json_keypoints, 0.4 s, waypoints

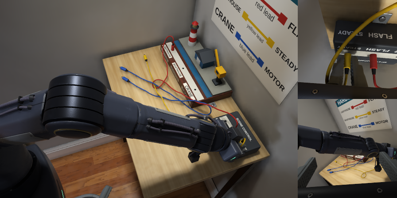R 365 -108 1136, 66 75 -7, 69 -64 -34, 110. L 717 21 869, 72 -2 -70, 3 100 0, 11. Camera 363 -184 1545, 18 55 -81, 94 -34 -2
{"right": {"points": [286.1, -197.9, 1144.1, 319.9, -66.4, 1157.8, 409.9, -149.2, 1113.7]}, "left": {"points": [630.8, 23.7, 952.2, 717.4, 36.7, 868.6, 716.5, 5.5, 868.7]}}

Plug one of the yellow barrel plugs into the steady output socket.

{"right": {"points": [286.2, -197.9, 1144.2, 320.0, -66.4, 1157.8, 410.0, -149.2, 1113.8]}, "left": {"points": [631.4, 23.6, 941.6, 717.0, 31.3, 857.3, 716.4, 11.3, 857.3]}}
